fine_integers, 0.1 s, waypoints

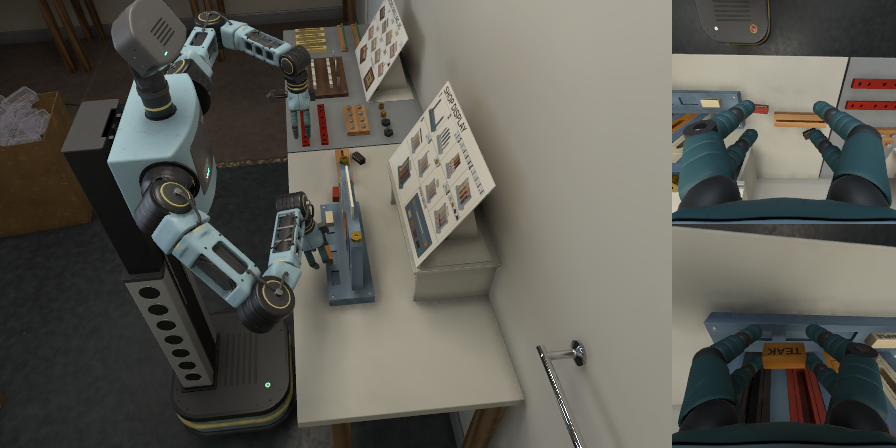R 372 -72 90, 26 7 -96, -7 100 6, 45, tips 19 -30 131, 19 30 131, -19 31 131, -19 -31 131. L 351 320 241, -1 0 -100, 0 100 0, 60, tips 18 38 131, 19 -38 131, -19 -39 131, -19 38 131. Base. Camera 369 -977 1180, 4 68 -73, 99 -10 -4
37242,-7236,9050,-923,28743,954,4457,1852,-3030,13102,1857,3046,13105,-1857,3131,13099,-1857,-3125,13093,35149,31999,24099,-8,-31345,-12,6015,1830,3813,13124,1857,-3822,13111,-1857,-3897,13135,-1857,3783,13065,0,0,0

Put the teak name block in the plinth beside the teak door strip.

38509,1958,7870,75,28030,1321,4490,1852,-3013,13148,1857,3077,13109,-1857,2524,13000,-1857,-2645,13029,35149,32047,24066,-9,-31347,3,6048,1831,3828,13125,1857,-3852,13111,-1857,-3914,13138,-1857,3814,13067,13,17,0
